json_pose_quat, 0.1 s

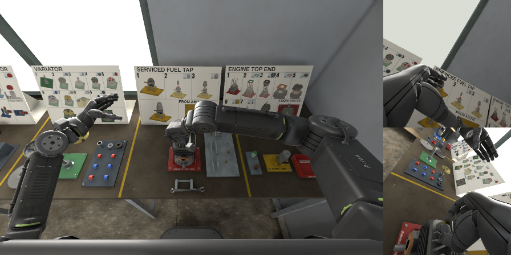R 430 57 186, 0 0 -100, 42 91 0, 0, tips 14 30 91, 16 48 93, 5 36 60, -8 33 54, -18 33 48. L 504 256 298, 38 -90 -22, -92 -35 -17, 81, tips 13 10 103, 18 -89 104, 3 -89 105, -11 -90 102, -24 -88 86. Base. Head 0 53. Camera 127 2 676, 60 0 -80, 0 -100 0
{"right": {"position": [0.430, 0.057, 0.186], "rotation": [0.000, 0.216, 0.976, 0.002], "gripper": 0.000, "thumb": [0.014, 0.030, 0.091], "index": [0.016, 0.048, 0.093], "middle": [0.005, 0.036, 0.060], "ring": [-0.008, 0.033, 0.054], "little": [-0.018, 0.033, 0.048]}, "left": {"position": [0.504, 0.256, 0.298], "rotation": [0.300, 0.611, -0.487, 0.548], "gripper": 0.081, "thumb": [0.013, 0.010, 0.103], "index": [0.018, -0.089, 0.104], "middle": [0.003, -0.089, 0.105], "ring": [-0.011, -0.090, 0.102], "little": [-0.024, -0.088, 0.086]}, "base": [0.000, 0.000, 0.000], "head": [-0.001, 0.921]}

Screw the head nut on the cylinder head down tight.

{"right": {"position": [0.430, 0.056, 0.186], "thumb": [0.018, 0.039, 0.086], "index": [0.017, 0.040, 0.088], "ring": [-0.008, 0.033, 0.053]}, "left": {"position": [0.504, 0.256, 0.299], "rotation": [0.299, 0.611, -0.488, 0.548]}}
